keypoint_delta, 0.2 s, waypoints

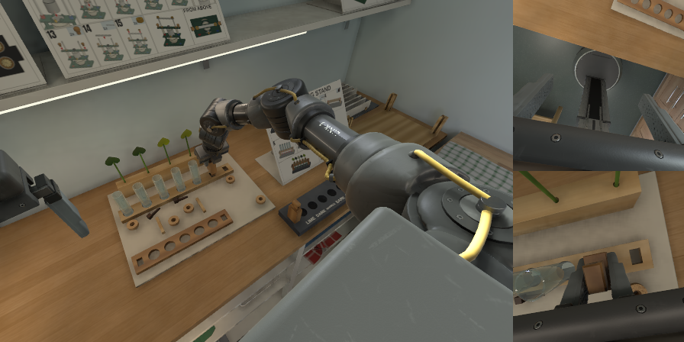R -176 642 668, -24 91 35, 83 0 56, 23. L -269 269 123, 0 100 0, 77 0 64, 110. Base. Head -40 46. Camera 1617, 0 72 69, 100 0 0

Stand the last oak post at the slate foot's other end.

R624447484511500507489500492 L501500499 B500500500 E503500
